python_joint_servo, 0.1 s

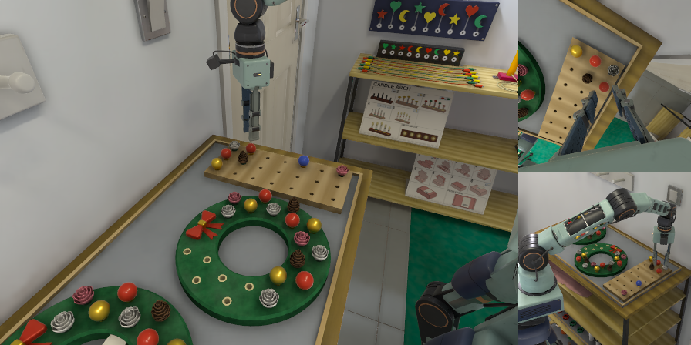R joints 13 60 38 71 -38 61 -32, 643 82 101, 0 0 -100, 87 -49 0, 35. Torso joints 424. Base. Camera 174 592 471, 53 -61 -59, -75 -66 1
arm.servo_j([0.228, 1.050, 0.669, 1.238, -0.665, 1.069, -0.553])
arm.gripper.move(0.035)
torso.move(0.424)
base.move(0.000, 0.000, 0.000)

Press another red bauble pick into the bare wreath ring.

arm.servo_j([0.227, 1.050, 0.669, 1.237, -0.663, 1.071, -0.549])
